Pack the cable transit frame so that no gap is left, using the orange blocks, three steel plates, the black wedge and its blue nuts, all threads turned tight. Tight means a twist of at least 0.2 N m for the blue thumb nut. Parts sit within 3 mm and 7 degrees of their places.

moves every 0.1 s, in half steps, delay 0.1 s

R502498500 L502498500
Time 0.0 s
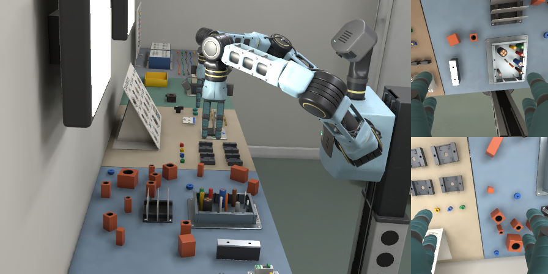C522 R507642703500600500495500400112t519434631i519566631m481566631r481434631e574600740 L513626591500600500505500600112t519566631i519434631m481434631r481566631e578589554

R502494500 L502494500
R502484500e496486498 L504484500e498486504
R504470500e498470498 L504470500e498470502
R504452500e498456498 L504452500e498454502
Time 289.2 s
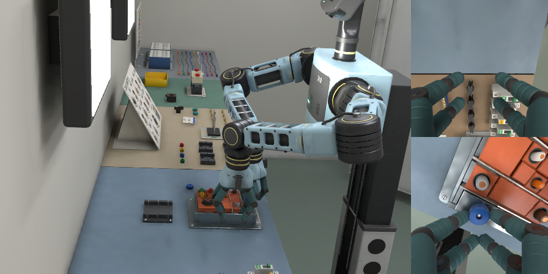C522 R550694620511599506446500584024t517480631i519520631m481506632r481492631e534622690 L529670550500600500600500506037t519527631i519474631m481473631r481526631e587596503

Rt501495500i500504500
Rt501502500i500499500
R502492502r500496500
R500472504
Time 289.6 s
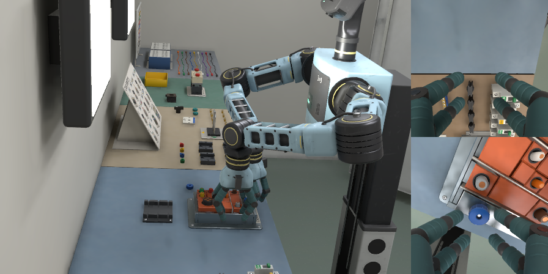C522 R550694620511599506446501584036t518474631i519525631m481521632r481479631e534622690 L529670550500600500600500506037t519527631i519474631m481473631r481526631e587596503

R489454515500498502500t501504501i500495500m500496500r500504500
R464452538498492504500t500504501i500495500
R436462562498484504500t500504500
R408480586496478506500t500505498i500492498m500491497r500507498
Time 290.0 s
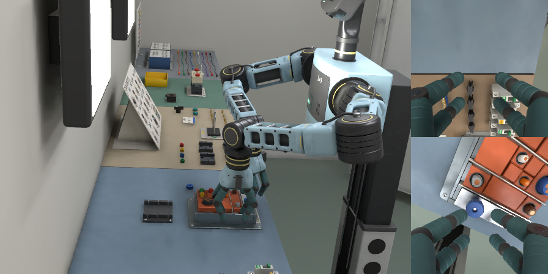C522 R547689622510599506445500583026t519479631i519521631m481520632r481480631e533619693 L529670550500600501600500506037t519527631i519474631m481473631r481526631e587596503

R394492600496474506500t500502500i500499500m500499500r500501500
R387498607496472506500m500501500
R387500607496472506500r500498501
R387502609496472506500
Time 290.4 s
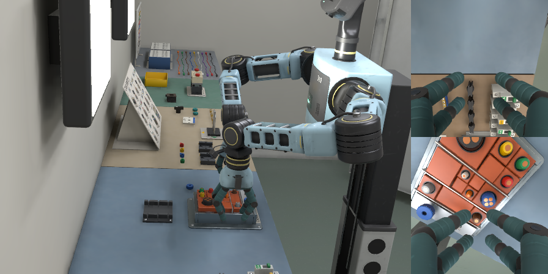C522 R530686637506600504434501575019t518482631i519517631m481516631r481484631e535614709 L529670550500600500600500506037t519527631i519474631m481473631r481526631e587596503

R387504609494472508500
R387508607494472508500
R396520598494474508500
R419542577498480506500
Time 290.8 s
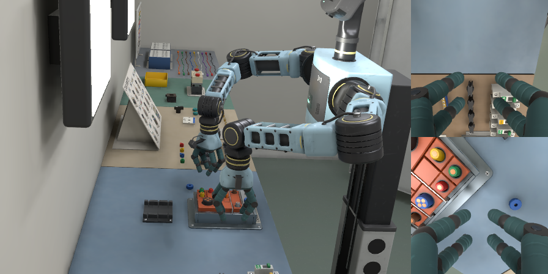C522 R511687654503600501423501563020t518482631i519518631m481518631r481482631e540611721 L529670550500600501600500506037t519527631i519474631m481473631r481526631e587597503

R449562553500488504500
R474572526500494502500
R491564509
R500540502
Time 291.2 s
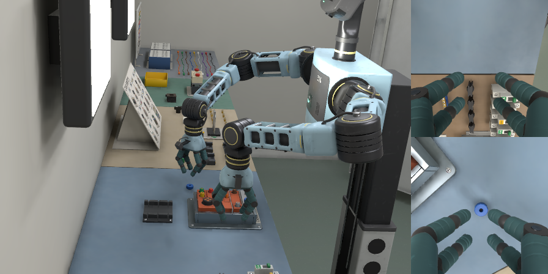C522 R499696665501600500417501556020t518482631i519518631m481518631r481482631e542614723 L529670550500600500600500506037t519527631i519474631m481473631r481526631e587596503

hold
R504504500
hold
hold
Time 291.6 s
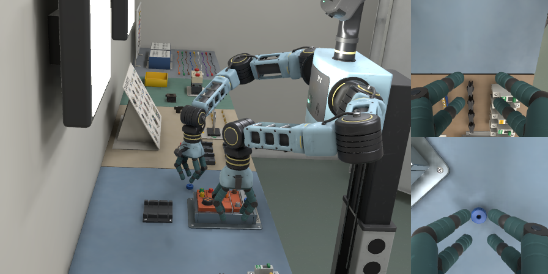C522 R499701665500600499417501556020t518482631i519518631m481518631r481482631e542616722 L529670550500600500600500506037t519527631i519474631m481473631r481526631e587596503

hold
hold
R502516498500498500500
R502534496502496500500
R502546496
